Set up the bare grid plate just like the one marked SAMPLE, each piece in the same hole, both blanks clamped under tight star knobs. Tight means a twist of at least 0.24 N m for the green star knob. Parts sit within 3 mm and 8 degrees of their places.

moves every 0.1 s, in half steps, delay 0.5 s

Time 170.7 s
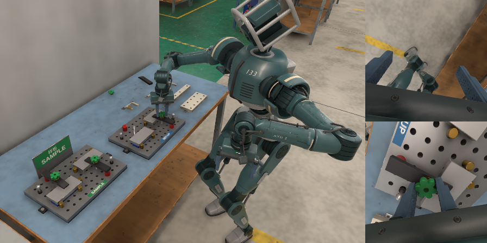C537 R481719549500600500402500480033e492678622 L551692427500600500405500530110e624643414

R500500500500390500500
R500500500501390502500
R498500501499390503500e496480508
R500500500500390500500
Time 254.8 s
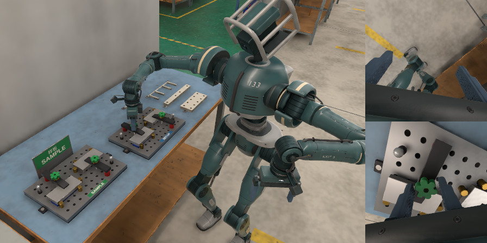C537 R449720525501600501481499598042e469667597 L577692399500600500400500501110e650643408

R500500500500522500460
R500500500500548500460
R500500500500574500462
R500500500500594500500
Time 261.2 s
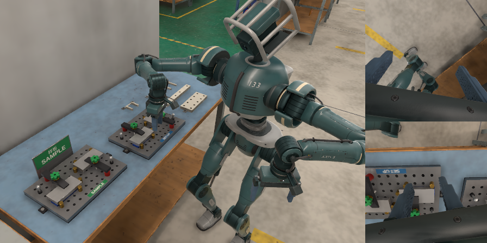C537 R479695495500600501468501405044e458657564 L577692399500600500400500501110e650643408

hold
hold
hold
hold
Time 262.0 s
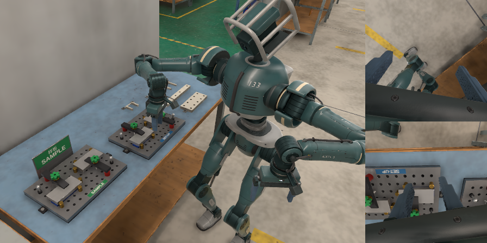C537 R479695495501600501468501405044e458657564 L577691399500600500400500501110e650643408

hold
hold
hold
hold
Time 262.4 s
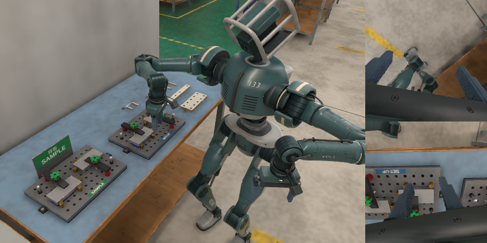C537 R479695495501600501468501405044e458657564 L577692399500600500400500501110e650643408

done
